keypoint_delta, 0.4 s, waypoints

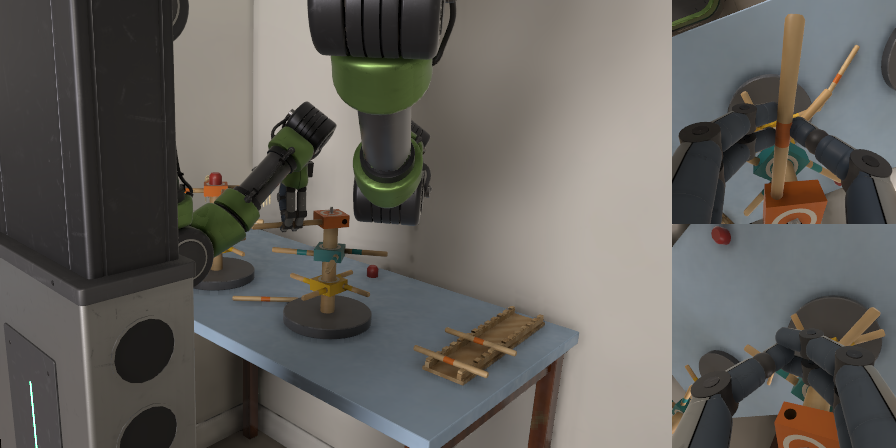R 89 339 1372, -12 94 32, 38 34 -86, 0, tips 0 -1 142, 12 2 145, -12 3 145. L -87 340 1256, -7 99 15, -39 -17 91, 5, tips 0 12 144, 12 -11 146, -12 -11 146. Base. Camera 582, 1 26 97, 100 -4 0

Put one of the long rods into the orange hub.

R499502498518498510527501502t500486502i500512502m500512502 L501500500503501496499499506t500490496i500512495m500511496 B500500500
